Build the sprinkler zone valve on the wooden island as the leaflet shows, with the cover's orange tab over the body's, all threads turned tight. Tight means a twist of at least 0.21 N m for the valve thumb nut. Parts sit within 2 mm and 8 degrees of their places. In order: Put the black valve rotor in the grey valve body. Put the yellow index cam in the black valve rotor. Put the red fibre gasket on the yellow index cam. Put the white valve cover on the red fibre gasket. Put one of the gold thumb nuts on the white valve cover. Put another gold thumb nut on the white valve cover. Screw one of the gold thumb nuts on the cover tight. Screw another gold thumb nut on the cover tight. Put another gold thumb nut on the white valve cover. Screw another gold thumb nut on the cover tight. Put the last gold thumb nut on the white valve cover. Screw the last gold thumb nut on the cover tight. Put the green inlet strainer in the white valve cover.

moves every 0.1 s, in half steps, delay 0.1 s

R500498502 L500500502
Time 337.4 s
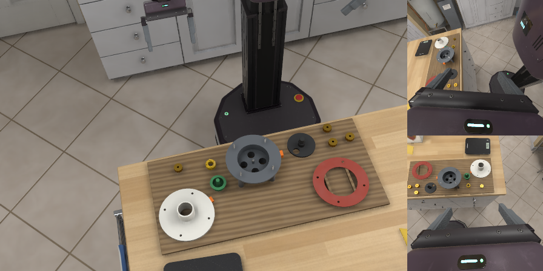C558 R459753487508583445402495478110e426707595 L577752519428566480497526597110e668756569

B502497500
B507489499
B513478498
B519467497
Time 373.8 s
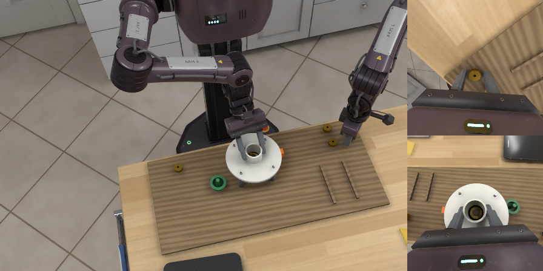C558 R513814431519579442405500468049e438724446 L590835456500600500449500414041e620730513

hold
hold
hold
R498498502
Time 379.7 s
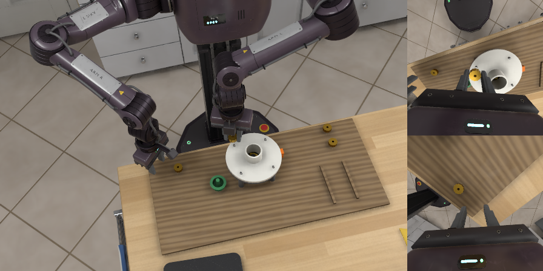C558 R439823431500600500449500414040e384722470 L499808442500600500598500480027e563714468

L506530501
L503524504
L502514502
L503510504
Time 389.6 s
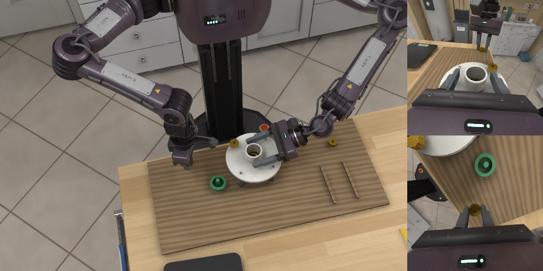C558 R466820430500600500490500400027e401722457 L510812432408535483482500598072e612745498

R587466473500402498500e587464473
R585466475498402498500
R586466477498402498500
R585466475500410500500
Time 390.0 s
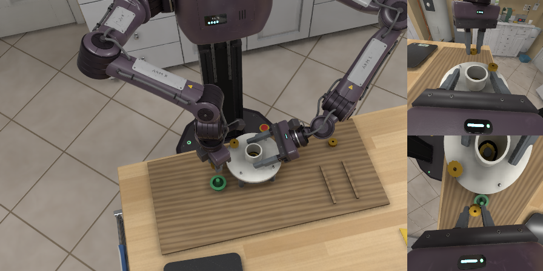C558 R486813424500600500562500422027e421714450 L511812432407534483482500598072e612745498

R581468476500424500500 L498498502
R562476483500450498500
R539484488498472498500
R516490496
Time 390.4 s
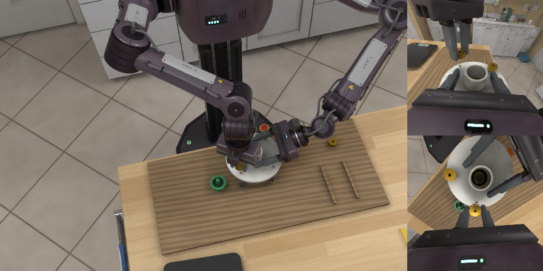C558 R502807419500600500592500460027e438709450 L511812432407534483482500598072e612745498

R500496502500496500500
R496498503
hold
hold
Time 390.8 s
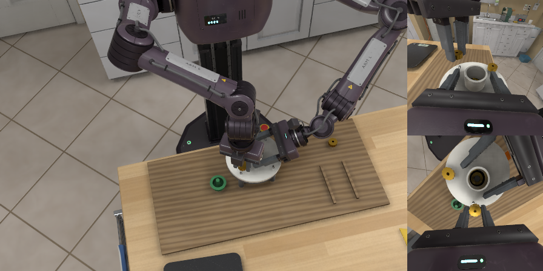C558 R504806418500600500593500464027e441709450 L510812432407534483482500598072e612745498

hold
hold
hold
hold
R494508503
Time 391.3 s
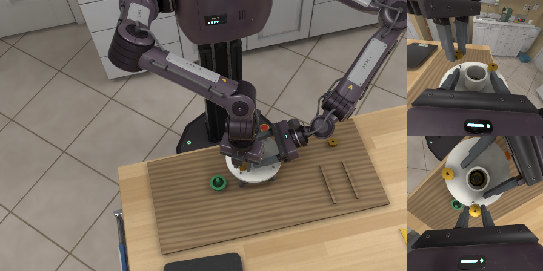C558 R504807418500600500593500464027e441709450 L511812432407534483482500598072e612745499

R492520503
R490528503
R490530503
R492524503
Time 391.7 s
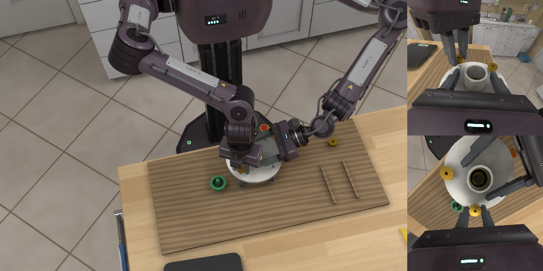C558 R503812418500600500593500464027e441711449 L511812432407534483482500598072e612745499

R497516505
R498510502
R498506502
hold
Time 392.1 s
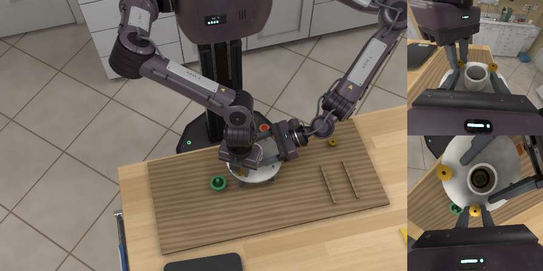C558 R502815418500600500593500464027e441713448 L511812432407534483482500598072e612745498

hold
L498498500500500500460
L498498502500500500460
L498500502500500498460
L498500502
L496498503500500500500
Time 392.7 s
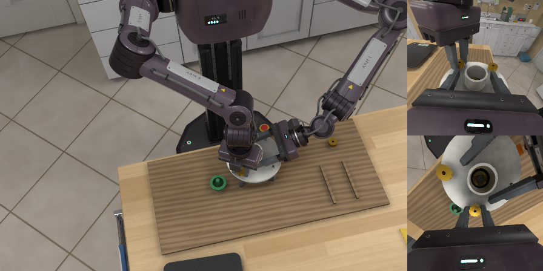C558 R502815418500600500593500464027e441713448 L511812432408534483482500598064e612745498

L498498502500500500460
L500498500500500500460
L500498500500500500490
L498498500500500500490
L498498500500500500490
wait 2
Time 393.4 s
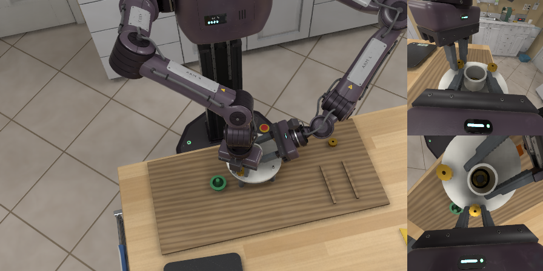C558 R502815418500600500593500464027e441713448 L510812432407534484483500598050e612745498

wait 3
R498500502500550498500
R498500502500600498500
R498500502500616498500
R498500500500618498500
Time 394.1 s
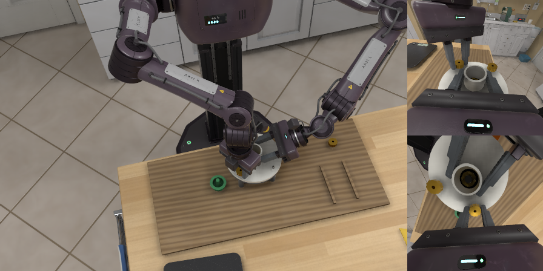C558 R502815418500600500565500424027e439716448 L510812432407534484483500598050e612745498

R498500500500618500500
R498500500500616500500e502514498
R498500500500616500500e502504500
R498500500500616500500e504502499
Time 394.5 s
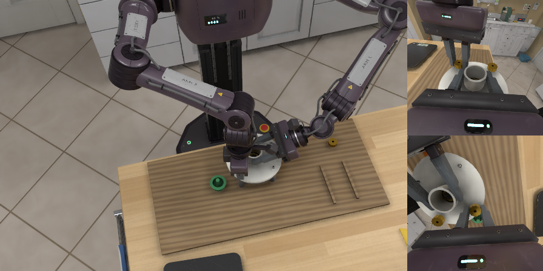C558 R502815419500600500481500402027e438721446 L510812432407534484483500598050e612745498

R496500499500616500500e506496501
R496500501500616500500e502502500 L498498502
R496500501500618500500e504502499
R494500501500616500500e504500499
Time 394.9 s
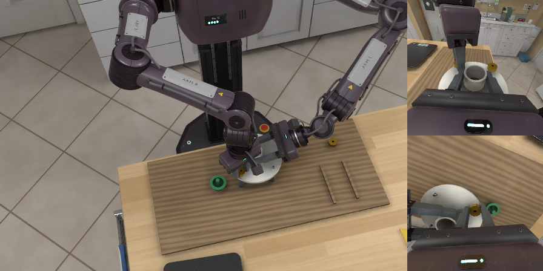C558 R502815418500600500411500453027e438721446 L511812432407534484483500598050e612745498

R494500501500616500500e502502500
R494500501500616500500e508498501
R494500503500616500500e506504499
R494500503500616500500e504502499
